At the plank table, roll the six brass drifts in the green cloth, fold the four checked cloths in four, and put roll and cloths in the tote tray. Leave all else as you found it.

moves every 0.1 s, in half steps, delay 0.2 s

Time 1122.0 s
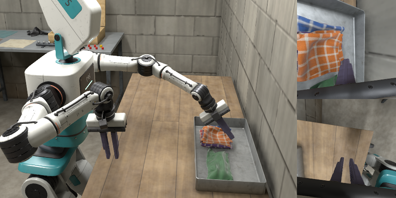C525 R470681518508599513401507509020e413631457 L597709601559581495581442507004e499638648

L498498496480472500500
L500498498482472500500
L500496498480472502500
L498498496480472502500
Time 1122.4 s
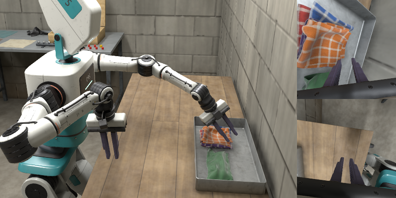C525 R470681518508599513401507509020e413631457 L597708600559581496577446533036e499638648

L500500498482472500500
L500500496482472500500
L500500498480472502500
L500502498480472502500e499494492
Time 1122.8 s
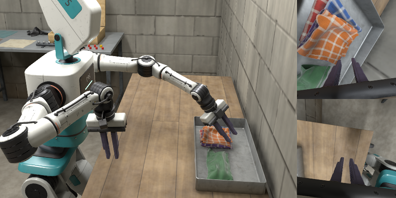C525 R470681518508599513401507509020e413631457 L597708599559581497568453557036e499639647

L500502498480472502500
L502502496482472500500
L500504498482472500500
L500506498480472502500
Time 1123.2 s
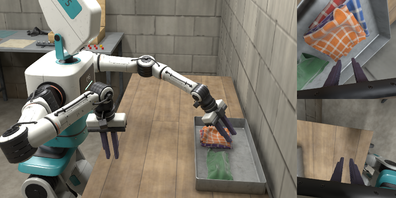C525 R470681518508599513401507509020e413631457 L597708599558581497553464577036e498638645

L502504500480472502500
L502504498480472502500
L502504498482472500500
L500506496482472500500
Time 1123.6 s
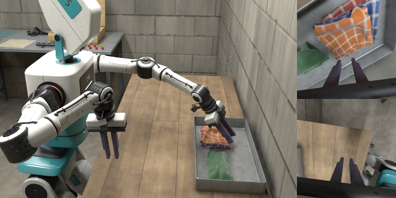C525 R470681518508599513401507509020e413631457 L597709599558581498535477591036e498640644

L500506498482474502500
L502510500488484501500
L502514500
L500510500
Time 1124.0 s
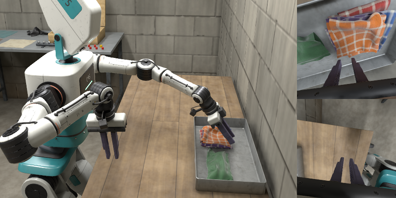C525 R470681518508599513401507509020e413631457 L597710598557582498516491598036e498641642

L500504498
hold
hold
L500508500
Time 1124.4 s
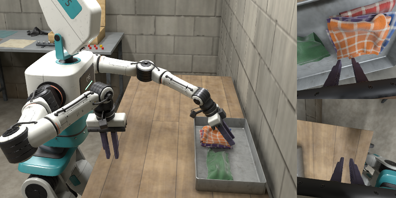C525 R470681518508599513401507509020e413631457 L597712598558582498516491598036e498643641

L500514500
L500514500
L500510500
L500508500
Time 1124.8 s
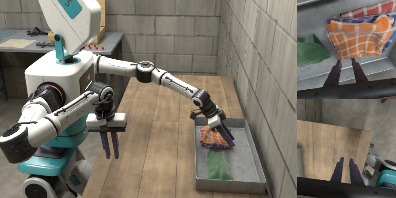C525 R470681518508599513401507509020e413631457 L597714598558582498516491598036e497644640

L500506500
hold
hold
hold
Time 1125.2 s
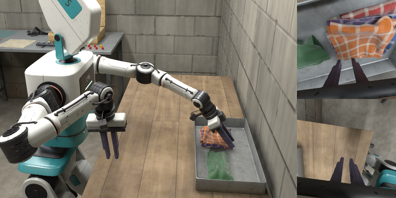C525 R470681518508599513401507509020e413631457 L597715598558582498516491598036e497645640

L500502498500500500490
L499502494500500500490
L499502492500500500490
L499500492500500500490
L499500494500500500496
hold
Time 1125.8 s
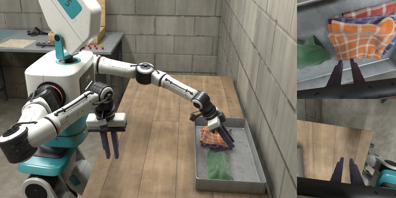C525 R470681518508599513401507509020e413631457 L597716597558582498516491598026e497645639

hold
hold
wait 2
L500502500506500499500
L498502500512502499500
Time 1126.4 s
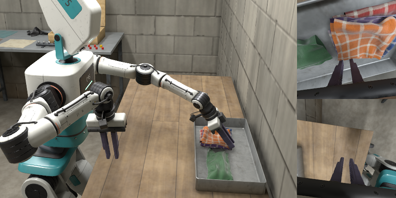C525 R470681518508599513401507509020e413631457 L597716596558582498516491598022e497645638

L498502500514502498500
L500502500512502497500
L498504500512502497500
L498504500514502498500
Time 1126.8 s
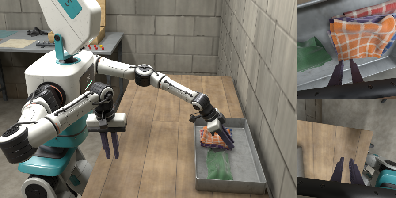C525 R470681518508599513401507509020e413631457 L597716596558581503517484597022e496646634

hold
hold
hold
hold
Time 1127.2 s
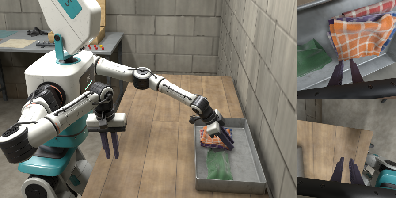C525 R470681518508599513401507509020e413631457 L597716596560579509518476595022e494647629

L498504498500500500490
L498504496500500500490
L500504496500500500490
L497506494
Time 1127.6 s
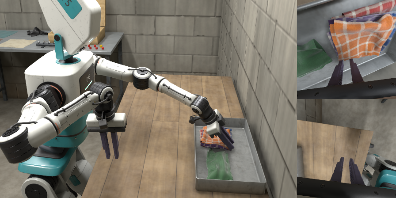C525 R470681518508599513401507509020e413631457 L597716596560579509518476595022e494647629

L497506492500500502490
L500504496500500502497
hold
hold
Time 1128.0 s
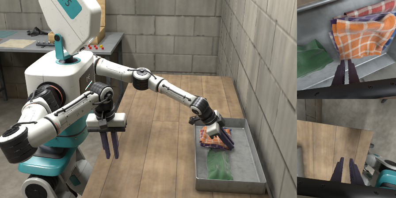C525 R470681518508599513401507509020e413631457 L597716595560579509518476595010e493648627

hold
L500494498
L500486500
L502480504
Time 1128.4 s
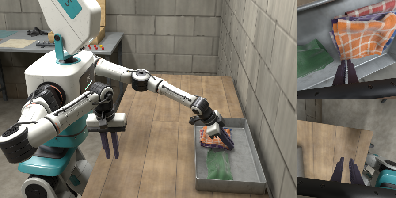C525 R470681518508599513401507509020e413631457 L596716595560580509518476595007e493648626

L502480504
L500488502
hold
hold
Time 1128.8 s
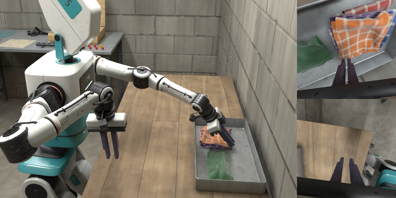C525 R470681518508599513401507509020e413631457 L597713595560580509518476595008e494646628

hold
L500500502498500500529
L498498504496498500500
L499498508
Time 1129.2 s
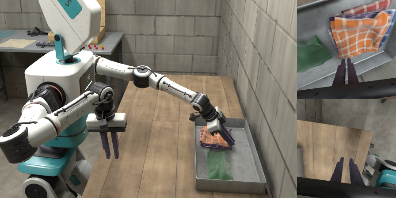C525 R470681518508599513401507509020e413631457 L597713595560580509518476595008e494645629

L501500508498498500500
L501500506498498500500
L499500506496498500500
hold
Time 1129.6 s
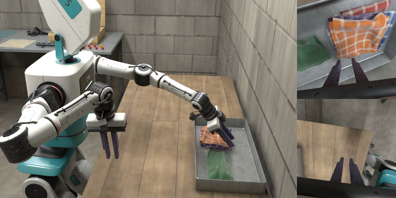C525 R470681518508599513401507509020e413631457 L597712596560580508517478596037e495644632

L500500502
hold
hold
L500508502
L500514500
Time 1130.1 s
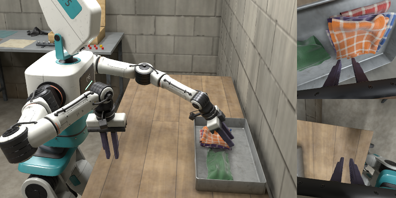C525 R470681518508599513401507509020e413631457 L596712597559580507516479597037e496644635

L500516500
L500512500
L500510498
L500506498
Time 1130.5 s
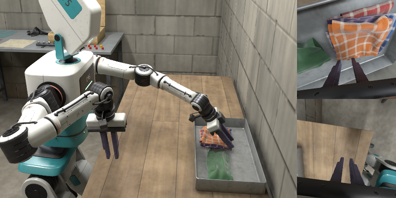C525 R470681518508599513401507509020e413631457 L597715597559580507516479597037e496645634

L500504500
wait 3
L500504498500500500490
L500504496500500500490
L497504494500500500490
